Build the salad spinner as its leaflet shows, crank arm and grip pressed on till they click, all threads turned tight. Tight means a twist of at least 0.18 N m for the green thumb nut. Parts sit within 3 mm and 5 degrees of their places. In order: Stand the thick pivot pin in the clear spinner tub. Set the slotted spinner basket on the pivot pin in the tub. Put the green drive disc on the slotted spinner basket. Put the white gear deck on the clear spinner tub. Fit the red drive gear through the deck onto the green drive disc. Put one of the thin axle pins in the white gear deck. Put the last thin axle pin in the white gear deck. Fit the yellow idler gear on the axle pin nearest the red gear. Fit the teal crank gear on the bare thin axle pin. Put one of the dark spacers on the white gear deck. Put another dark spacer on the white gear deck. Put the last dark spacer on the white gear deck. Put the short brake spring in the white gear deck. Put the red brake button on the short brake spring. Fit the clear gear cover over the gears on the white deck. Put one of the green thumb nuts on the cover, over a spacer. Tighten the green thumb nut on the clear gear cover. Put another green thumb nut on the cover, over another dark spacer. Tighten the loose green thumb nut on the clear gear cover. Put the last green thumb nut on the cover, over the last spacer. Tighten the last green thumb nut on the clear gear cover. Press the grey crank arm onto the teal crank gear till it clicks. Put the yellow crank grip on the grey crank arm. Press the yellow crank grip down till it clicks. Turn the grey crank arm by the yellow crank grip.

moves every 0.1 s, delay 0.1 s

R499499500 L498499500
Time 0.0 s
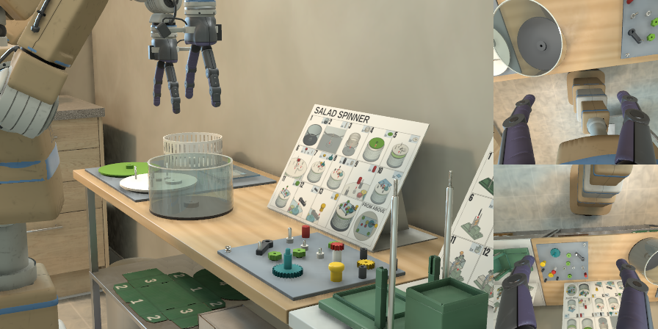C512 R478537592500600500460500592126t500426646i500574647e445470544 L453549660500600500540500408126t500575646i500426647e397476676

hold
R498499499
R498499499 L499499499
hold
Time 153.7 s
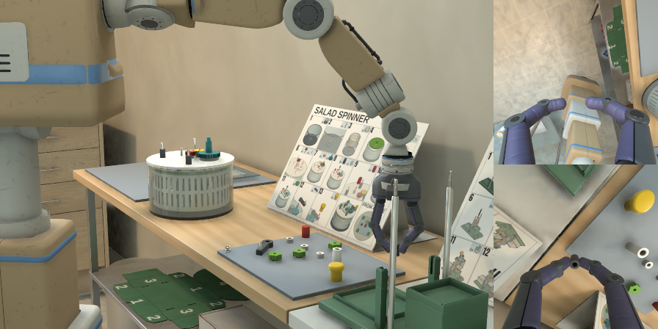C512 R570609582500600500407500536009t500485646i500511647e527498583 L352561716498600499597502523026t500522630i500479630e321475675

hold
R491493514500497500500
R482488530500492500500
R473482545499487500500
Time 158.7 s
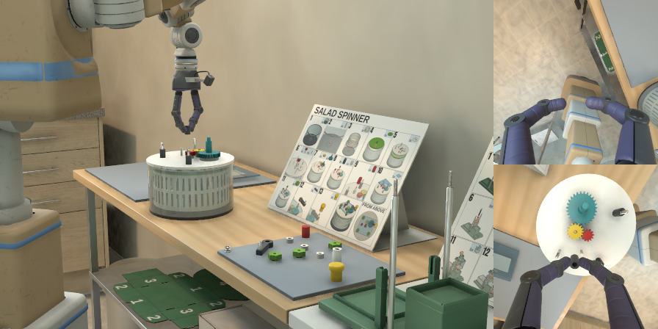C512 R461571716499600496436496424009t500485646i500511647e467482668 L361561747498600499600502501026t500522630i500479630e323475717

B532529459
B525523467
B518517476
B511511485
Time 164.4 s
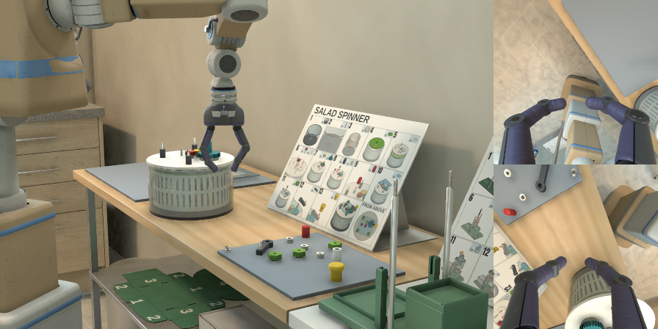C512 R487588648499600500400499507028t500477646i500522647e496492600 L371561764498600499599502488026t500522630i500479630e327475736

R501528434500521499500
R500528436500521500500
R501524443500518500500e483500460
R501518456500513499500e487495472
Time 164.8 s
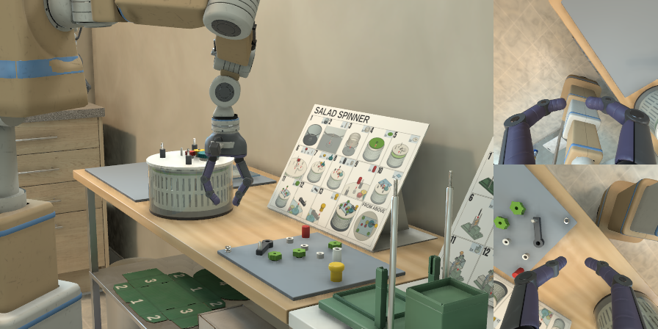C512 R487600621499600500407499537028t500477646i500522647e489496577 L371561764498600499599502488026t500522630i500479630e328475736

R500510473500508499500e492497485
R499504488e497499494
Re500500500
hold
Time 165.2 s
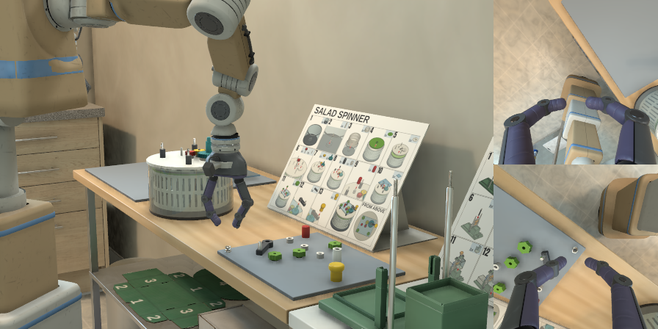C512 R488605611500600500411500546028t500477646i500522647e486495573 L371561764498600499599502488026t500522630i500479630e328475736

R498498500
R499503500
R500513501
R501521501
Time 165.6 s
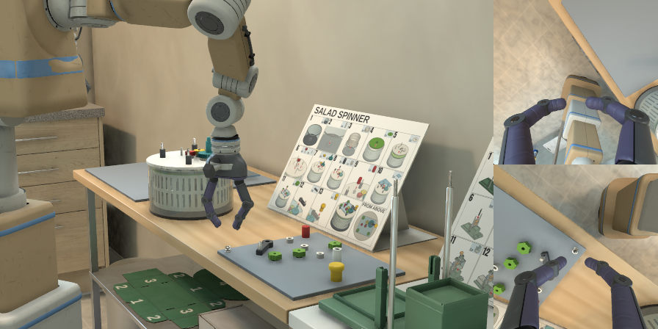C512 R488607611500600500411500546028t500477646i500522647e487495575 L370561764498600499599502488026t500522630i500479630e328475736

R500524500
R499520500
R499515500
R498509499
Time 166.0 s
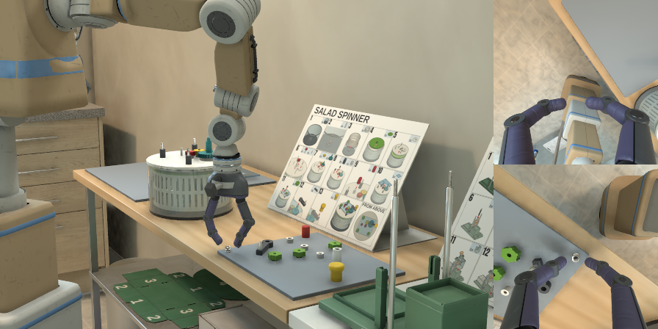C512 R489617612500600500411500546028t500477646i500522647e491498583 L371561764498600499599502488026t500522630i500479630e328475736

hold
hold
R499498500
Rt500505500i500494500
hold
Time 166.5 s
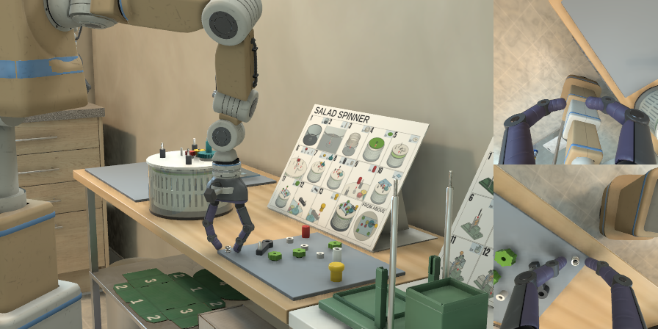C512 R488618611500600500411500546028t500478646i500522647e492498584 L371561764498600499599502488026t500522630i500479630e328475736

Ri500494500
Rt500505500i500494499
Rt500505500i500494499
Ri500494500
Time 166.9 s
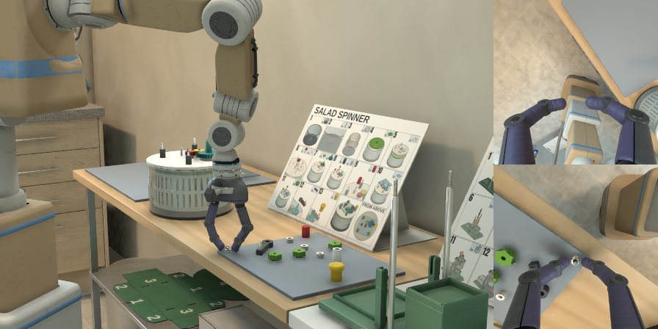C512 R488618612500600500411500546014t500484646i500515647e492498584 L371561764498600499599502488026t500522630i500479630e328475736

Rt500505500i500495500
Rt500502499i500496498
Rt500505497i500492496
hold
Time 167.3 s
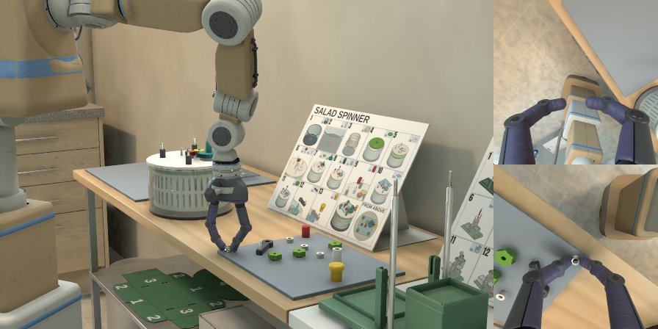C512 R488618612500600500411500546010t500486646i500513647e492498584 L371561764498600499599502488026t500522630i500479630e328475736

R499494499500501500500t500507498i500491497
R499487500
R499482500
R499481499e495494488
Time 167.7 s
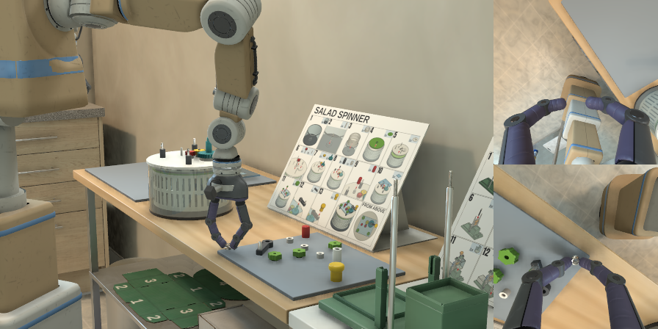C512 R488615612500600500412500547009t500487646i500512647e490497580 L371561764498600499599502488026t500522630i500479630e328475736

R499485499e498495494
hold
hold
hold
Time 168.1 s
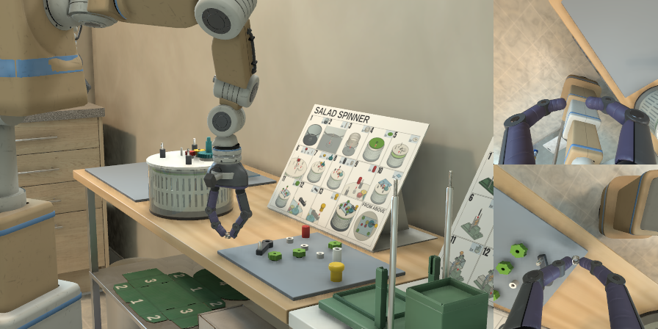C512 R489610611500600500412500547009t500487646i500513647e489495578 L370561764498600499599502488026t500522630i500479630e328475736

hold
hold
R498498500
R498498501
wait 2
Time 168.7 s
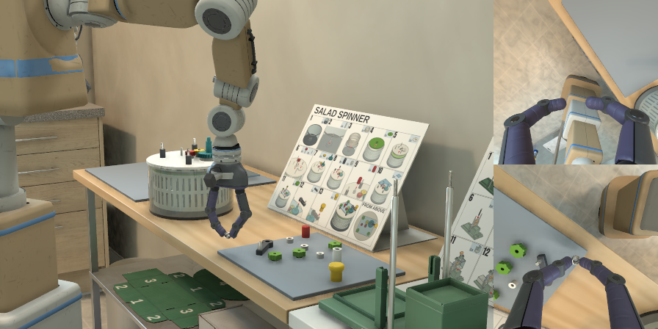C512 R488610612500600500412500547009t500487646i500513647e489495578 L371561764498600499599502488026t500522630i500479630e328475736

R499498500
hold
R498497502500498500500
R496490515500492500500
R494482532500484500500
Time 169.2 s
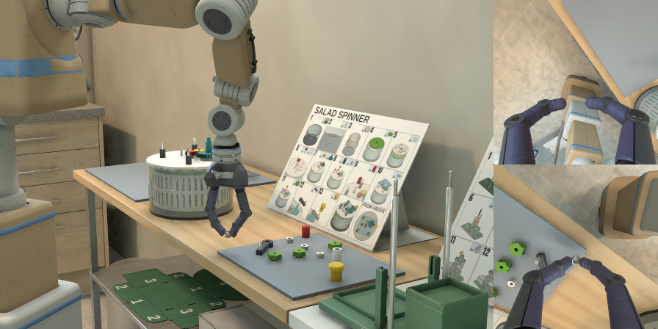C512 R488609614500600500409500542009t500487646i500513647e490495580 L371561764498600499599502488026t500522630i500479630e328475736

R493475549500476500500
R491470559500471500500
R489468562500469499500
R488467564500468499500e512503553
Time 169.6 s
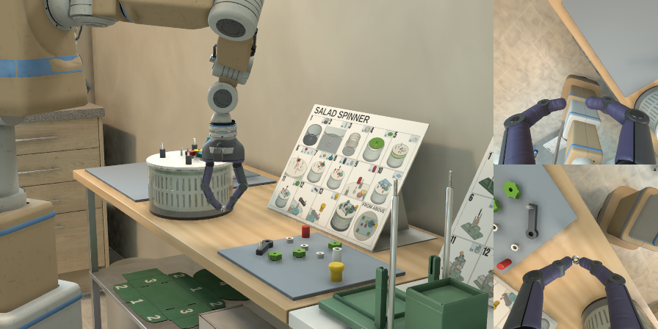C512 R485597638500600500400500504009t500487646i500513647e495496594 L371561765498600499599502488026t500522630i500479630e328475736

R486468563500468500500e508500559
R482468562500468500500
R479468562500468500500e498485565 Le503501499
R476469561500468500500e492475567 Le503502499
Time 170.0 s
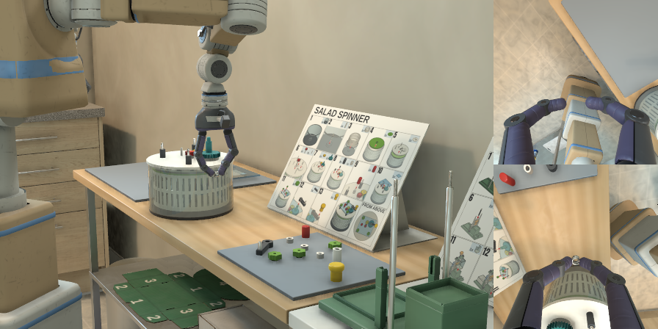C512 R478585664500600501409500459009t500487646i500513647e497494619 L371561764498600499599502488026t500522630i500479630e327475736

R476469561500468499500e484468567
R475471560500469499500e477470563
R472478562501468500500e470478562
R469486562501467500500
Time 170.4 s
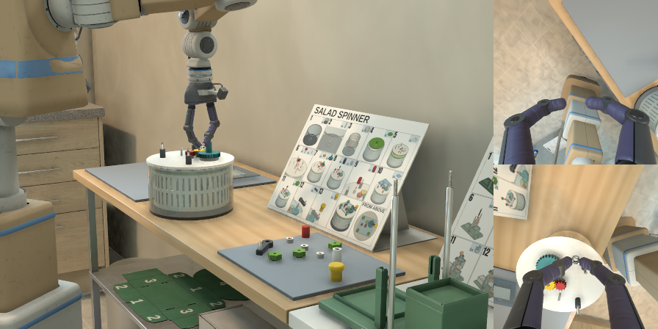C512 R468574690500600500437500422009t500487646i500513647e488482646 L371561765498600499599502488026t500522630i500479630e327475736

R467497558501468500500
R468507550501472500500
R478515532501482499500
R488518515501492499500
